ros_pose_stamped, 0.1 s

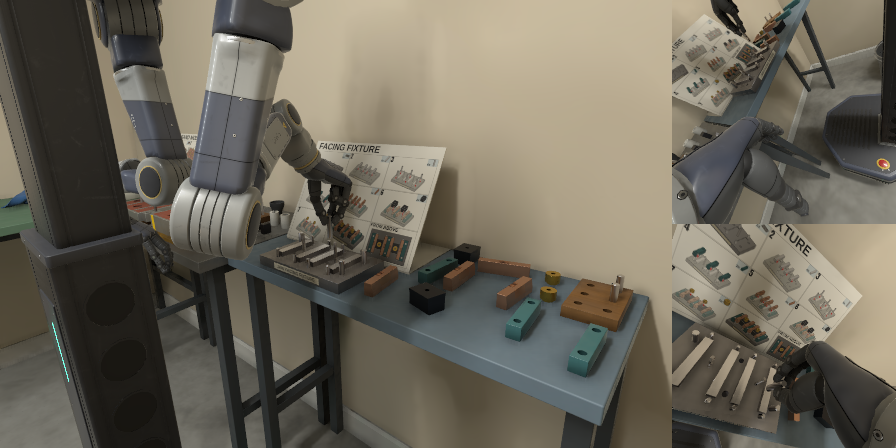R 332 -40 959, 0 0 -100, 99 -14 0, 3, tips 15 37 124, 24 55 126, 6 55 125, -10 43 55, -22 42 50. L 52 322 837, 0 0 -100, -70 71 0, 96, tips 15 12 123, 21 -106 124, 4 -106 125, -13 -107 122, -28 -104 102. Base. Camera -251 -640 1203, 68 67 -30, 69 -72 -4
right_pose: {position: {x: 0.3319, y: -0.0395, z: 0.9586}, orientation: {x: -0.756, y: -0.654, z: 0.000, w: 0.000}}
right_gripper: {position: 0.0031}
right_thumb: {thumb_x: 0.0152, thumb_y: 0.0366, thumb_z: 0.1243}
right_index: {index_x: 0.0242, index_y: 0.0546, index_z: 0.1255}
right_middle: {middle_x: 0.0058, middle_y: 0.0549, middle_z: 0.1252}
right_ring: {ring_x: -0.0100, ring_y: 0.0434, ring_z: 0.0554}
right_little: {little_x: -0.0219, little_y: 0.0418, little_z: 0.0504}
left_pose: {position: {x: 0.0520, y: 0.3216, z: 0.8371}, orientation: {x: -0.378, y: 0.926, z: 0.000, w: 0.001}}
left_gripper: {position: 0.0960}
left_thumb: {thumb_x: 0.0151, thumb_y: 0.0120, thumb_z: 0.1231}
left_index: {index_x: 0.0211, index_y: -0.1057, index_z: 0.1242}
left_middle: {middle_x: 0.0040, middle_y: -0.1062, middle_z: 0.1253}
left_ring: {ring_x: -0.0125, ring_y: -0.1069, ring_z: 0.1215}
left_little: {little_x: -0.0281, little_y: -0.1044, little_z: 0.1022}
base: {forward: 0.0000, left: 0.0000, turn_left: 0.000}

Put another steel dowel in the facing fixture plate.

right_pose: {position: {x: 0.3184, y: 0.0015, z: 0.9423}, orientation: {x: -0.721, y: -0.693, z: 0.001, w: 0.000}}
right_gripper: {position: 0.0000}
right_thumb: {thumb_x: 0.0160, thumb_y: 0.0441, thumb_z: 0.1221}
right_index: {index_x: 0.0230, index_y: 0.0501, index_z: 0.1234}
right_middle: {middle_x: 0.0064, middle_y: 0.0510, middle_z: 0.1238}
right_ring: {ring_x: -0.0101, ring_y: 0.0437, ring_z: 0.0553}
right_little: {little_x: -0.0215, little_y: 0.0418, little_z: 0.0504}
left_pose: {position: {x: 0.0521, y: 0.3215, z: 0.8371}, orientation: {x: -0.378, y: 0.926, z: 0.000, w: 0.001}}
